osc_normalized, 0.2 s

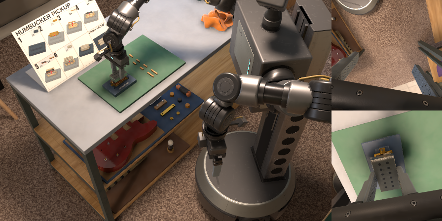R 626 -174 83, 5 3 -100, 62 -79 0, 40. L 349 436 294, 0 0 -100, 0 100 0, 110. Camera 546 1049 1301, -6 -63 -78, -99 13 -3

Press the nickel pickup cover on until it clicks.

[0.001, 0.004, -0.002, 0.000, 0.000, 0.000, 0.46, 0.000, 0.000, 0.000, 0.000, 0.000, 0.000, -1.00]
